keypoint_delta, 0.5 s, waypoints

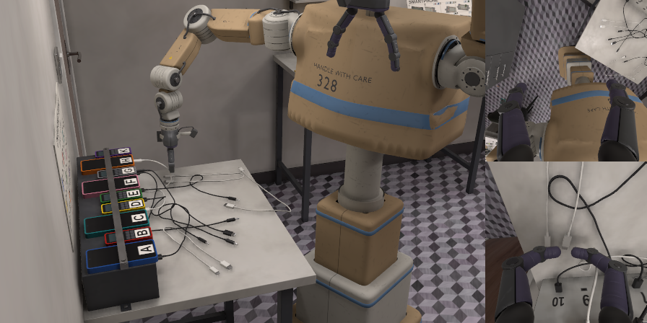R -243 822 1621, -3 100 -1, 15 0 -99, 14, tips 0 -16 130, 0 15 131. L 232 311 1094, 0 100 0, -72 0 69, 126, tips 0 75 146, 0 -74 147. Base. Camera 870, -1 44 90, 100 2 0

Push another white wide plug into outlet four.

R510548498497499504502499496t500499500i500500500 L500500500 B500500500
